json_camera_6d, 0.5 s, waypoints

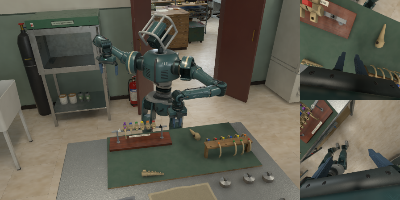R -292 -196 1733, 3 87 49, -93 -15 33, 110. L 169 156 1526, 2 86 52, 97 -15 21, 28. Base. Camera 1079, -3 -87 -49
{"right": {"position": [-0.292, -0.196, 1.733], "rotation": [-0.359, 0.465, -0.809, -0.933, -0.147, 0.329], "gripper": 0.110}, "left": {"position": [0.169, 0.156, 1.526], "rotation": [-0.261, -0.494, 0.829, 0.965, -0.153, 0.212], "gripper": 0.028}, "base": [0.000, 0.000, 0.000]}

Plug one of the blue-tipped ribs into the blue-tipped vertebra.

{"right": {"position": [-0.292, -0.196, 1.733], "rotation": [-0.359, 0.466, -0.809, -0.933, -0.147, 0.329], "gripper": 0.110}, "left": {"position": [0.359, 0.219, 1.466], "rotation": [-0.170, -0.479, 0.861, 0.985, -0.114, 0.131], "gripper": 0.028}, "base": [0.000, 0.000, 0.000]}
